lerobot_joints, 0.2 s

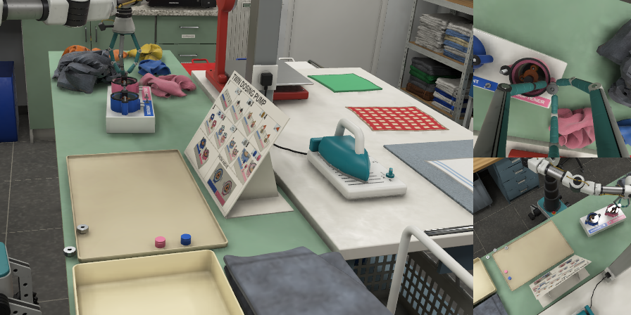R joints 85 -14 -77 31 -105 92 158, 624 194 126, 0 0 -100, 42 91 0, 29, tips 0 -20 198, 19 5 198, -16 16 199. Torso joints 414. Base. Camera 61 -1924 752, 41 82 -40, 91 -42 7
{"j1.pos": 84.9, "j2.pos": -14.0, "j3.pos": -77.4, "j4.pos": 30.8, "j5.pos": -104.8, "j6.pos": 92.1, "j7.pos": 158.5, "grip.pos": 17, "thumb_x.pos": 0.0, "thumb_y.pos": -20.1, "thumb_z.pos": 198.2, "index_x.pos": 19.1, "index_y.pos": 5.5, "index_z.pos": 198.5, "middle_x.pos": -16.0, "middle_y.pos": 16.0, "middle_z.pos": 198.7, "t1.pos": 414.4, "forward.pos": 0.0, "left.pos": 0.0, "turn_left.pos": 0.0}

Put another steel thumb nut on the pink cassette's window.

{"j1.pos": 85.9, "j2.pos": -11.2, "j3.pos": -76.9, "j4.pos": 35.6, "j5.pos": -104.1, "j6.pos": 94.2, "j7.pos": 158.1, "grip.pos": 18, "thumb_x.pos": 0.0, "thumb_y.pos": -21.9, "thumb_z.pos": 198.7, "index_x.pos": 20.4, "index_y.pos": 9.3, "index_z.pos": 199.3, "middle_x.pos": -18.6, "middle_y.pos": 13.7, "middle_z.pos": 199.2, "t1.pos": 414.5, "forward.pos": 0.0, "left.pos": 0.1, "turn_left.pos": 0.0}
